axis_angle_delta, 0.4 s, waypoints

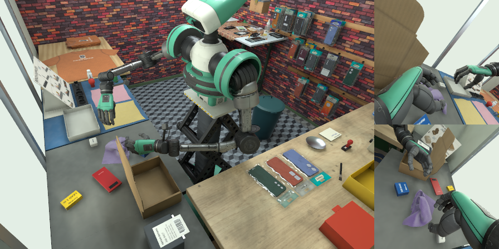R 466 -193 165, 0 1 -100, 47 88 1, 42, tips 15 18 125, 21 76 125, 4 76 125, -12 76 122, -28 79 109. L 418 -20 155, 7 -97 -25, -100 -4 -9, 48, tips 15 -15 124, 21 -78 125, 4 -78 126, -12 -79 122, -27 -81 109. Base. Camera 625 765 869, -42 -65 -63, -85 53 2

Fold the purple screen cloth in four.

right position: 8.9 9.0 -9.8; rotation: 0.25 0.17 -0.95 0.9; gripper: 4.3; thumb: 0.0 0.0 -0.1; index: 0.0 0.1 0.0; middle: 0.0 0.0 0.0; ring: 0.0 0.1 0.0; little: 0.0 0.0 0.0
left position: 0.0 0.0 0.0; gripper: 4.8; thumb: 0.0 0.0 0.0; index: 0.0 -0.1 0.0; middle: 0.0 0.0 -0.1; ring: 0.0 0.0 0.0; little: 0.0 0.0 0.0
base: 0.0 0.0 0.0
